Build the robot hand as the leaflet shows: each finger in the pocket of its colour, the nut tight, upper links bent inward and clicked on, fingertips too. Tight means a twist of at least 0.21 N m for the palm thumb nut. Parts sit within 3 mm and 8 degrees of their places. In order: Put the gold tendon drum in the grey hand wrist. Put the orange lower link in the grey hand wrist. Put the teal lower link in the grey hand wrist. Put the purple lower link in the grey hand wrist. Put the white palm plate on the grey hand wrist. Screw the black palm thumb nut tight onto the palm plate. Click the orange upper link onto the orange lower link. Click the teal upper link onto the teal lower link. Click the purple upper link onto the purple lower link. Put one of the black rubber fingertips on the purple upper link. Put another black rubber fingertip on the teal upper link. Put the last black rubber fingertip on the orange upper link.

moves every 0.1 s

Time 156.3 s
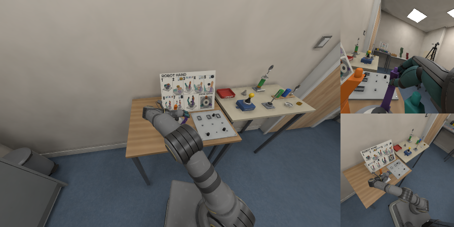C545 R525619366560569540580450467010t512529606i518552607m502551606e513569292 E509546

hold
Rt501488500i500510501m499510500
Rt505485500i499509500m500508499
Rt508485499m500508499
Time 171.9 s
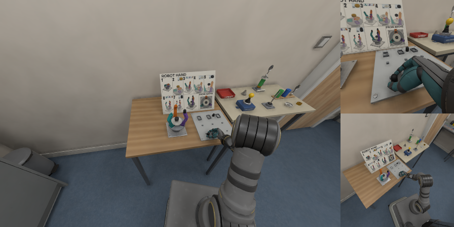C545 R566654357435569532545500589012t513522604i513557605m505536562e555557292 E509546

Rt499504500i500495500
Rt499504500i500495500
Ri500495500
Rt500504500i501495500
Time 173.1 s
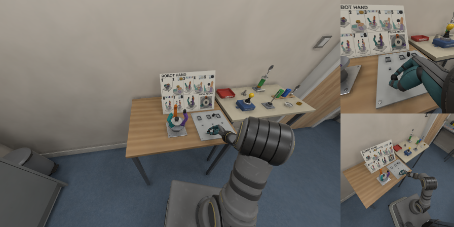C545 R564644358434569530542501591004t512527604i513550605m505536557e554553285 E509546

R483430503500492500500
R480424504500490500500
R477422504500488500500m500500498
R469426505500485500500
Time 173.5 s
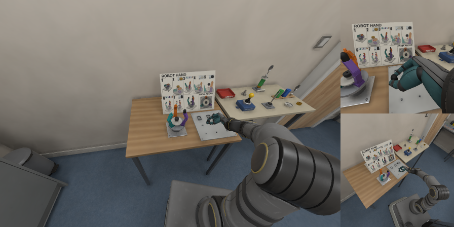C545 R557619359432569523532500595004t513527604i513550605m506537555e552546267 E509546

R457434507500481500500
R443449509500477500500m500501498
R431466511500472501500
R424481512500470501500
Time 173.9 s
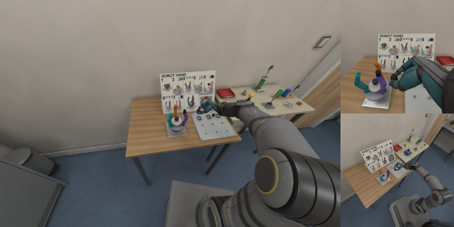C545 R539603361428570504506500600005t513527604i513550605m506537553e550545262 E509546

R420490512500468501500
R422494511500469501500
R428497510500472501500
R442501508500477501500
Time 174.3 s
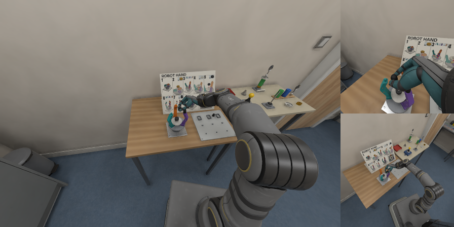C545 R514601363431569479472501596005t513527604i513550605m506538553e547547273 E509546

R459506506501484501500
R476508503501491501500
hold
hold
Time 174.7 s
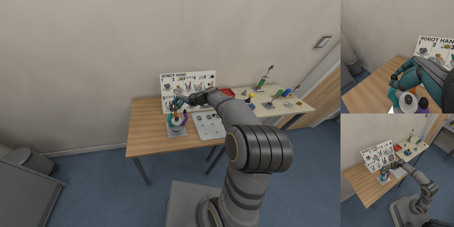C545 R506603364433569472462500592005t513527604i513550605m506538553e545549279 E509546

hold
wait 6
R501500501
R501502501
R501504501501499501500
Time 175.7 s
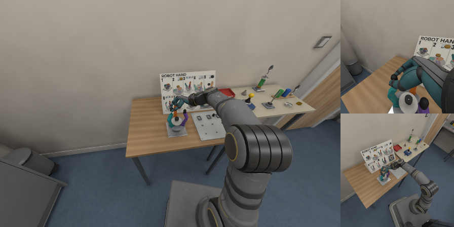C545 R505604364433569472462500592005t513527604i513550605m506538553e545550279 E509546

R500506501
R500506501501500502500
R500506501501500502500
R501506500502500502500
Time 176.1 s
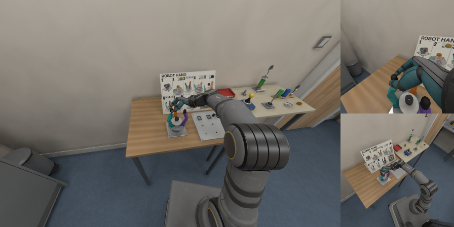C545 R505606365432568473461498592005t513527604i513550605m506538553e545550280 E509546

R501507500
R501506500
R501506500501500501500
R501505500
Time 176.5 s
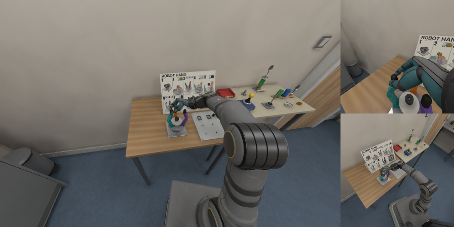C545 R505608364431568474461496592005t513527604i513550605m506538553e545550281 E509546

R501506500502499501500
R501506500502497501500
R500507500503496501500
R500507500503496501500
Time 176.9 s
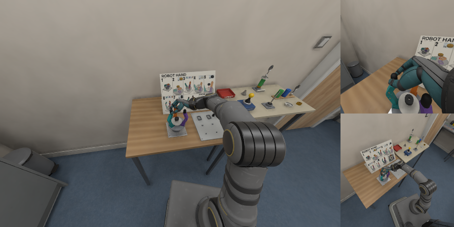C545 R505609365431567474459493591004t516528604i513551605m506538553e545551282 E509546

R500506500502498501500
hold
Rt496512496
R500500500
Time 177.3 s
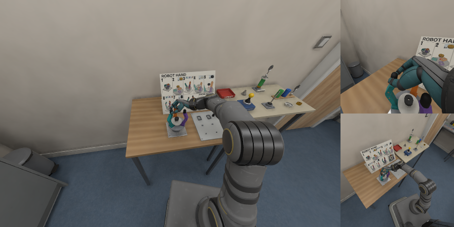C545 R506610365431567474458491590003t517529603i513552605m506538553e545551283 E509546

hold
hold
Rt495512496
hold
